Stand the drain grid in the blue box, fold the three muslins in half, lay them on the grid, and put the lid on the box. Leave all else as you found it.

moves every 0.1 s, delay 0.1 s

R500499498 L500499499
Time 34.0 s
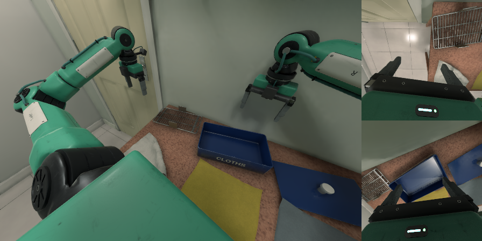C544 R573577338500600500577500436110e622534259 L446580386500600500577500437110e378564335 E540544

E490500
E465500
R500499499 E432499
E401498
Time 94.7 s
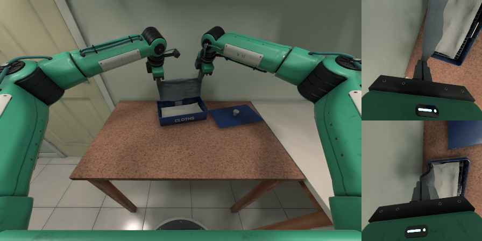C544 R526575412490590542521543412002e598536324 L471576400490591541521542412002e402539323 E500543

hold
hold
R500512501 L499512502
R499524504500499500500 L498525506
R499531509 L497531511
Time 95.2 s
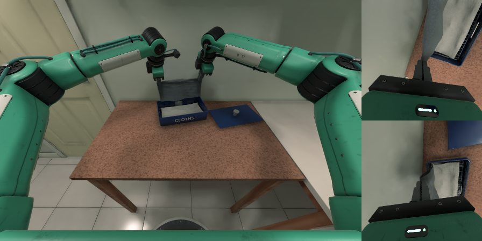C544 R526578412490590542521543412002e598539325 L471579401490591541521542412002e402542324 E500543

R498529511499500499500 L497528512500499500500
R499527504497500499500 L498527504498499499500
R501526495496500499500 L500526494495500499500
R504525483493500498500 L503525483493500498500e499510501
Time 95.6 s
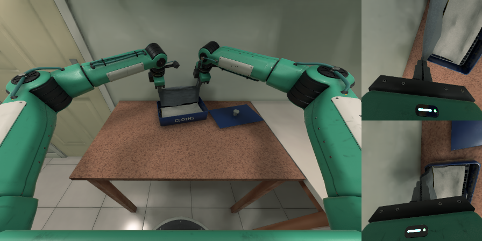C544 R525590415490592539522540411002e596544326 L470592404491592539522540411002e402548325 E500543

R506524475491500497500 L506524476491500498500e498509500
R507523472490500497500 L506523472490500498500
R507524472490500498500 L505523472490500498500
R506523474489500498500 L505523474489500498500
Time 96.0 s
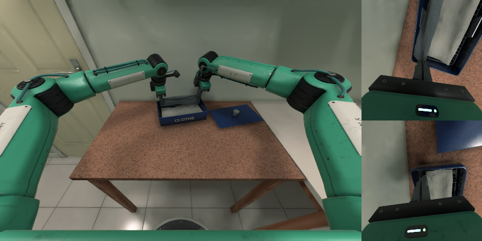C544 R527601406494596527523528407002e599548326 L472602395494596527522528407002e400553325 E500543

R506522475489501497500 L505522475489500498500
R505521476489501497500 L505521476489500498500
R505521476489500497500 L505520476489500498500
R506519477489500498500 L505519477489500497500
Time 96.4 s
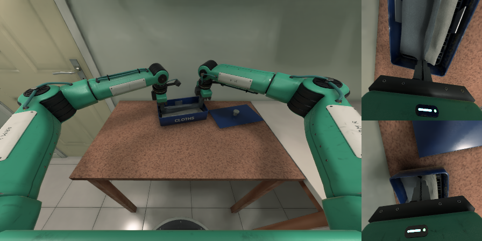C544 R530611396497599511523512403002e600552326 L475612385497599512523512403002e400559325 E500543

R505518479490500498513 L504518480490500497513
R503511487 L502511487
R501503495498500499500 L501503495498500500500
hold
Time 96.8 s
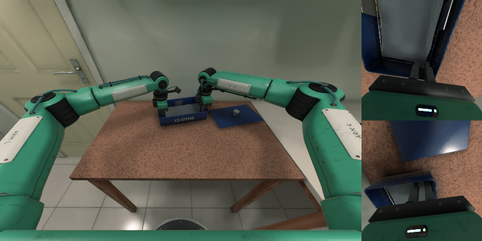C544 R531617389499600500523501403015e600554326 L476619378500600501523501403015e400562325 E500543

hold
hold
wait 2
L501499499
hold
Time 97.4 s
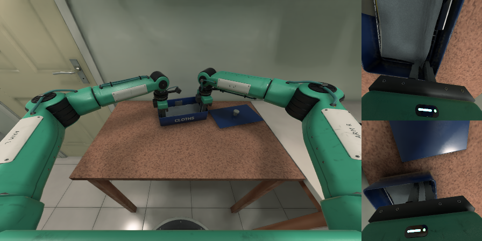C544 R531617389500600500523500403015e600554326 L476618378500600500523500403015e400562325 E500543

hold
hold
R500484499 L500484499
R501468499e498496501 L499468498e502483501
R505456499e500479498 L497456497e500477499
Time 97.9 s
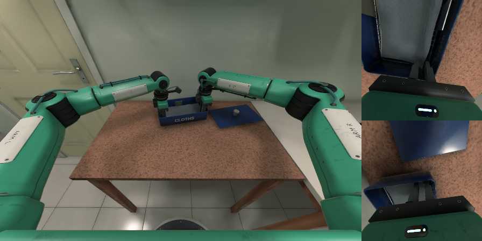C544 R531613389500600500523500403015e600552325 L476614378500600500523500403015e400559325 E500543

R512459499500500500510e503475496 L493455496500500500503e497479497
R526471501 L482466493e488487494
R541490501500499500510 L472480490500500500503e479493490
R550501502 L468490489e473497486
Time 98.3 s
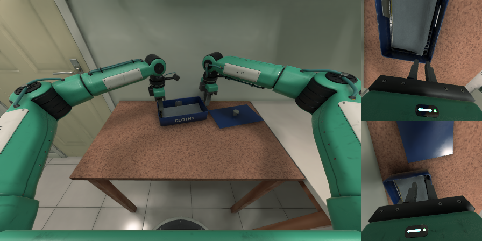C544 R539600390500600500523500403033e607546322 L471599377500600500523500403021e394553322 E500543

R551504502500500500509 L467491488500500500503
R550504501 L466492488
R550504501500499500508 L467493488500500500504
R550504502 L467493488
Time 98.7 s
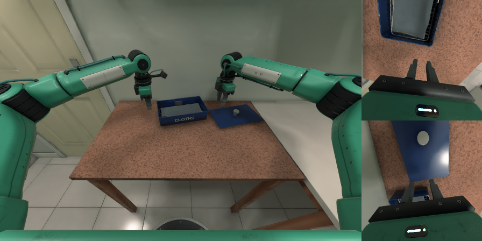C544 R560601391499600500524501403050e619548315 L457595372500600501523500403028e382552315 E500543

R548504502500500499505 L468493489
R541504501500500499500 L472494490
R533503500 L478495492
R520501500 L487497495
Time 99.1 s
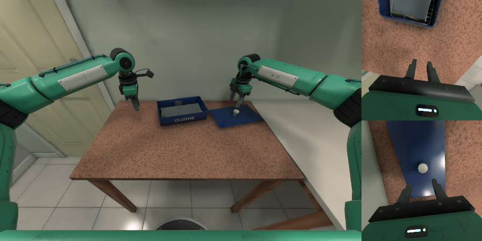C544 R579603392500600500525500403055e626550310 L445593368500600501523500403028e373552308 E500543

R510500500 L494498497
L498499498
hold
hold
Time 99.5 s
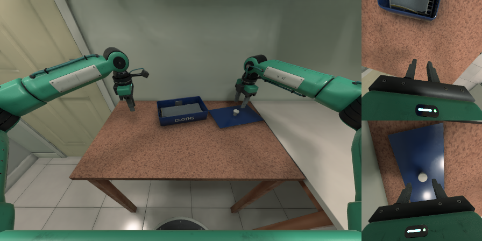C544 R583603393500600500525500403055e627550310 L442593367500600500523500403028e372552307 E500543

R500514498e499503501
R501529497499499500500
R501534496
R500530498
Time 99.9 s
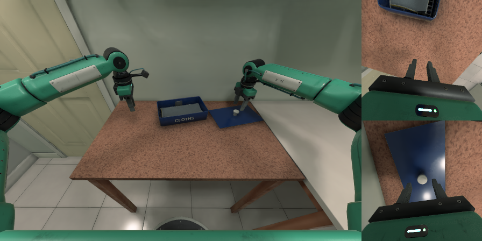C544 R584612392500600499526499403055e628553310 L442593367500600500523500403028e372552307 E500543

R500526498
R500523498
R500513499
hold
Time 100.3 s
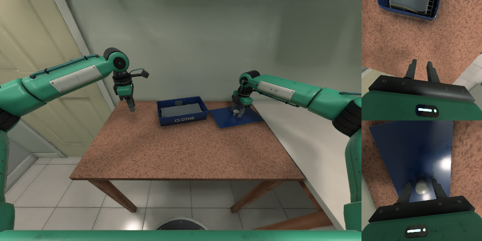C544 R584622392500600499526499403055e628557310 L442593367500600500523500403028e372552307 E500543

hold
R500500499500500500484
hold
hold
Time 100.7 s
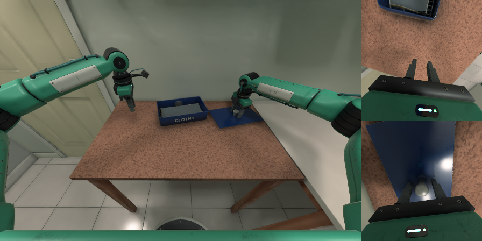C544 R584623392500600500526500403040e628557310 L442593367500600500523500403028e372552307 E500543

hold
R500500499500500500482
hold
hold
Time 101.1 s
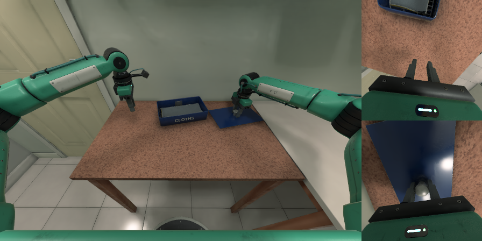C544 R584623392500600500526500403032e628557310 L442593367500600500523500403028e372552307 E500543

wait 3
R500484499
R500467499
R499451500
R496448499
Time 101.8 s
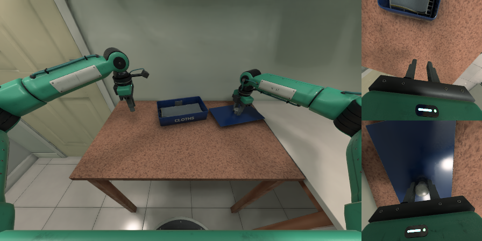C544 R584614392500600500526500403032e628553309 L442593367500600500523500403028e372552307 E500543

R481458500
R465473500500501500500e480486514
R453487501e474492519
R449494501e471497521
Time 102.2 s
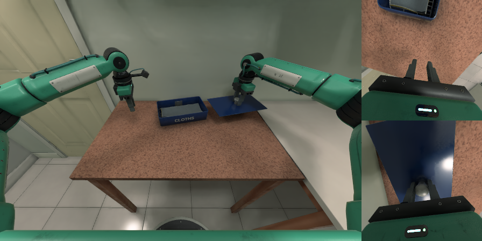C544 R574600392500600500525500403032e622547313 L442593367500600500523500403028e372552307 E500543

R448499501e469499521
R448499501e468498519
R448499501
R447498501500501500500
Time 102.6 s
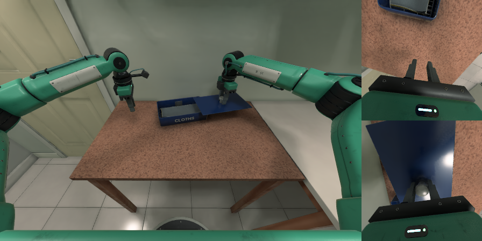C544 R552600393500600499525499403032e609546321 L442593367500600500523500403028e372552307 E500543

R448499501
R448499501
R448499501
R449499501501500500500
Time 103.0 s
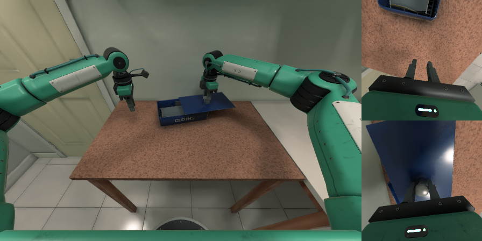C544 R530600394500600499524499403032e593546328 L442593367500600500523500403028e372552307 E500543

R449499501
R450499501501501501500
R456499500
R467498500
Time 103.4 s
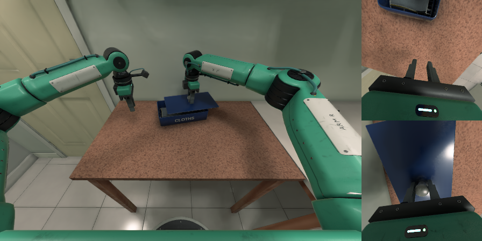C544 R509600394500600500523500403032e576547331 L442593367500600500523500403028e372552307 E500543

R480497499500500500500
R491498499
R498498499
hold
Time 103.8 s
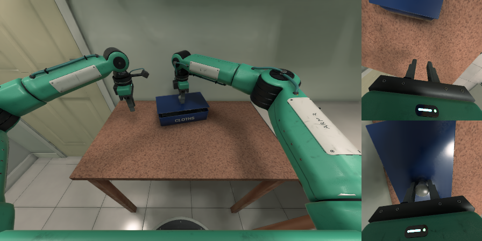C544 R501600395500600499523499403032e570547332 L442593367500600500523500403028e373552307 E500543

hold
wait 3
R503498498
hold
R503498499
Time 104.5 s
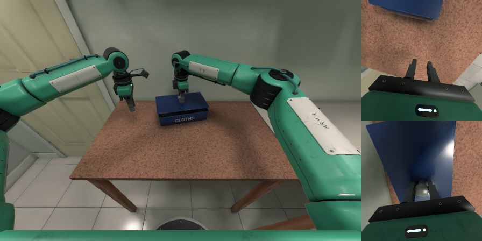C544 R501600394500600500523500403032e571547332 L442593367500600500523500403028e372552307 E500543

hold
R501499499
hold
R501504499
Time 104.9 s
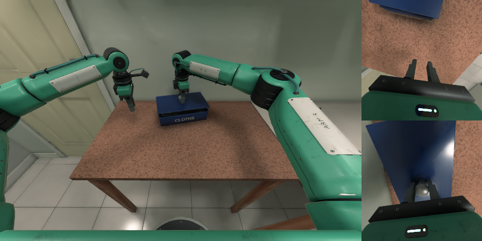C544 R501600395500600499523499403032e571547332 L442593367500600500523500403028e372552307 E500543

R503511500
R503513500
R502511500
R501509499
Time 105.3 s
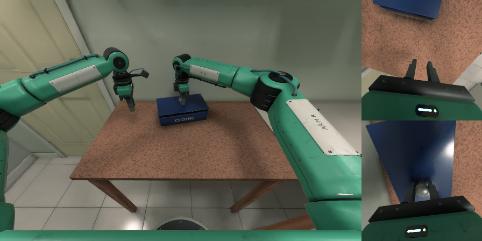C544 R502605395500600499523499403032e571550332 L442593367500600500523500403028e372552307 E500543

R501508499
R501504499
hold
hold
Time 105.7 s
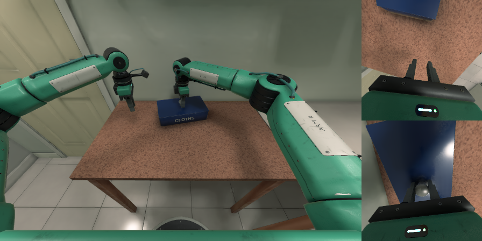C544 R502608395500600500523500403032e571551333 L442593367500600500523500403028e372552307 E500543

R501500499
R501499499500500500507
hold
R501500499500500500524
hold
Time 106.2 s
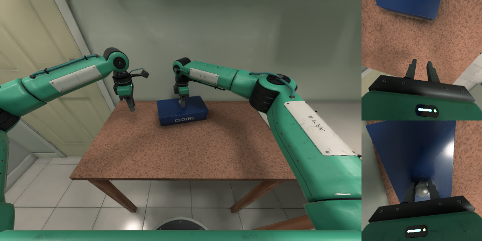C544 R502607395500600500523500403042e571551332 L442593367500600500523500403028e372552307 E500543

hold
hold
R501497499
R501485499
R502471498
